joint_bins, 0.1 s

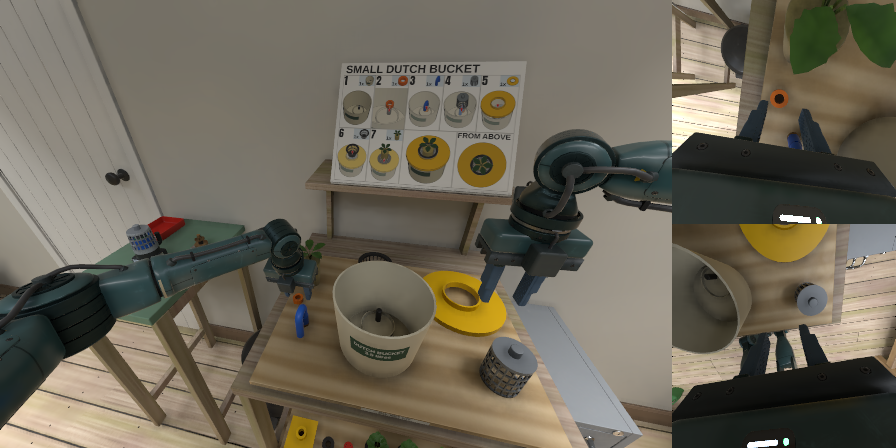R joints 135 64 -124 120 -70 88 -119, 372 -284 242, 1 1 -100, -20 -98 -1, 42. L joints 76 19 -86 76 67 -76 42, 573 58 61, 25 -7 -97, -27 -96 0, 44. Torso joints 418. Base. Camera 119 -6 530, 86 -6 -51, -7 -100 0

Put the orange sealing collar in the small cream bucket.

118 140 129 131 115 128 126 97 128 128 128 128 128 128 128 103 128 128 128 128
